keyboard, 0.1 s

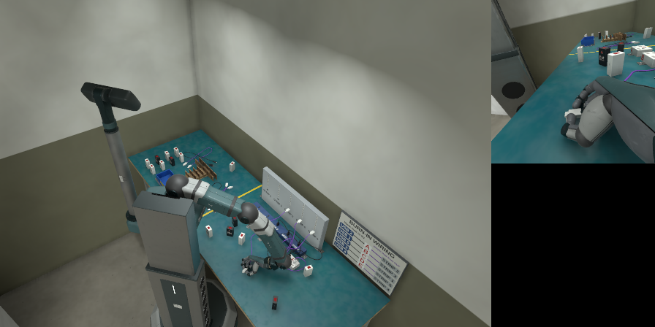R 9 1614 1023, -67 65 -37, -48 0 88, 5, tips 18 33 105, 18 62 106, 6 44 67. Base. Camera 1617, 1 65 76, 100 -1 0

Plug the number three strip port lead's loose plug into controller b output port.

> x1
